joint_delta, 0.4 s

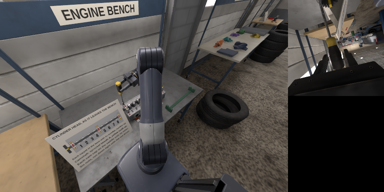R joints 36 43 78 56 109 48, 466 -81 335, 1 96 -29, -100 1 0, 50. Torso joints 574. Base. Head -40 48. Camera 1 101 778, 51 -43 -74, -65 -76 0

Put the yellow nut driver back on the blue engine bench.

R500500500500501501450 B500500500 E501500
